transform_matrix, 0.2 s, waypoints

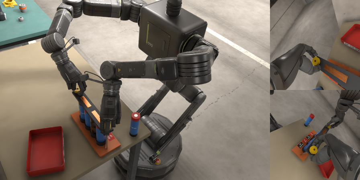R 486 -63 179, 0 -1 -100, -20 98 -1, 35, tips 14 22 124, 25 71 125, 6 72 125, -10 42 58, -22 41 52. L 494 182 180, 0 0 -100, -62 -78 0, 37, tips 15 -21 124, 24 -73 126, 7 -73 125, -10 -41 61, -22 -40 56. Base. Camera 805 651 925, -49 -52 -69, -78 62 9
right matrix: -0.980 -0.200 0.003 0.486 -0.200 0.980 -0.013 -0.063 0.000 -0.013 -1.000 0.179; gripper: 0.035; thumb: 0.014 0.022 0.124; index: 0.025 0.071 0.125; middle: 0.006 0.072 0.125; ring: -0.010 0.042 0.058; little: -0.022 0.041 0.052
left matrix: 0.782 -0.623 -0.001 0.494 -0.623 -0.782 0.000 0.182 -0.001 0.000 -1.000 0.180; gripper: 0.037; thumb: 0.015 -0.021 0.124; index: 0.024 -0.073 0.126; middle: 0.007 -0.073 0.125; ring: -0.010 -0.041 0.061; little: -0.022 -0.040 0.056
base: 0.000 0.000 0.000

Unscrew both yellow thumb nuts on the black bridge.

right matrix: -0.976 0.216 -0.001 0.486 0.216 0.976 0.000 -0.063 0.001 -0.001 -1.000 0.180; gripper: 0.036; thumb: 0.015 0.021 0.124; index: 0.024 0.072 0.125; middle: 0.006 0.073 0.125; ring: -0.010 0.042 0.060; little: -0.021 0.039 0.055
left matrix: 0.461 -0.888 -0.001 0.493 -0.888 -0.461 0.001 0.181 -0.002 0.001 -1.000 0.180; ring: -0.010 -0.040 0.065; little: -0.021 -0.039 0.060
